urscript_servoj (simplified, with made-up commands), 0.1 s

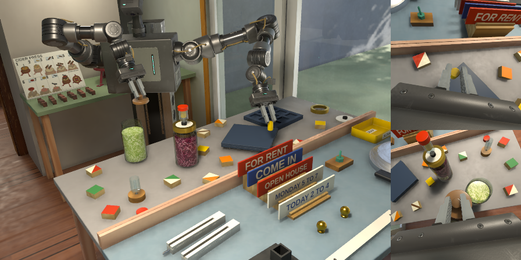R joints 118 3 -88 115 -69 -10 -16, 465 94 257, 45 42 -79, 68 -73 0, 20. L joints 25 109 -44 123 -33 -26 -51, 435 622 127, 65 27 -71, 38 -92 0, 20. Torso joints 625. Base. Camera 1856 521 737, -90 -14 -41, -12 99 -6
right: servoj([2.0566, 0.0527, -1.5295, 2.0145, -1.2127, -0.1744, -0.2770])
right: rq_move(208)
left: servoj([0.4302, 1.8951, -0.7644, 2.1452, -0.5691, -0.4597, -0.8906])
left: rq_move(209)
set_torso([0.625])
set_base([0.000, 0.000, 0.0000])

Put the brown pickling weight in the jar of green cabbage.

right: servoj([2.0573, 0.1178, -1.5924, 2.0417, -1.2095, -0.2029, -0.2338])
right: rq_move(255)
left: servoj([0.4312, 1.8954, -0.7700, 2.1442, -0.5637, -0.4598, -0.8933])
left: rq_move(255)
set_base([0.000, 0.000, -0.0003])
